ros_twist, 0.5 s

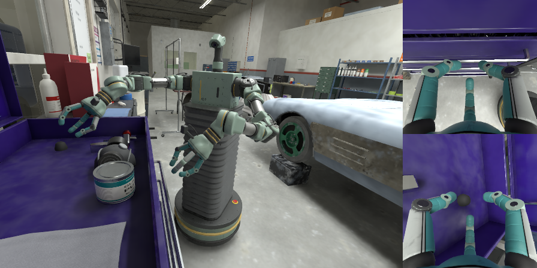R 813 -231 185, 78 -15 -61, 14 -91 40, 58, tips 0 -37 147, 32 19 147, -32 19 147. L 704 172 89, 50 -52 -69, -38 -85 36, 38, tips 0 27 147, 23 -14 146, -23 -14 146. Camera 1188 506 427, -84 -43 -33, -47 88 5

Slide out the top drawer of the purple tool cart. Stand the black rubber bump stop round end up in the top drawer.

right_twist: {linear: {x: 0.063, y: -0.034, z: -0.076}, angular: {x: 0.01, y: 0.05, z: 0.04}}
right_gripper: {position: 0.056}
right_thumb: {thumb_x: 0.000, thumb_y: 0.005, thumb_z: -0.001}
right_index: {index_x: -0.004, index_y: -0.003, index_z: 0.000}
right_middle: {middle_x: 0.004, middle_y: -0.003, middle_z: 0.000}
left_twist: {linear: {x: 0.051, y: -0.052, z: -0.076}, angular: {x: 0.01, y: 0.01, z: 0.02}}
left_gripper: {position: 0.015}
left_thumb: {thumb_x: 0.000, thumb_y: -0.027, thumb_z: 0.000}
left_index: {index_x: -0.021, index_y: 0.011, index_z: -0.001}
left_middle: {middle_x: 0.021, middle_y: 0.011, middle_z: -0.001}
